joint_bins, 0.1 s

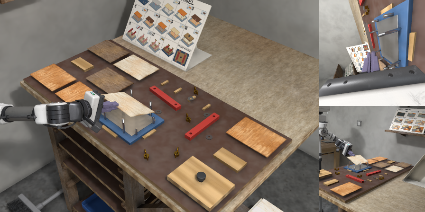R joints -54 63 99 144 -6 -73 26, 684 -199 998, 84 -39 -38, -35 15 -93, 0. Torso joints 683. Base. Camera -219 -718 1837, 72 28 -63, 36 -93 0

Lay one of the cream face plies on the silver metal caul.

128 127 129 128 130 128 128 0 128 128 128 128
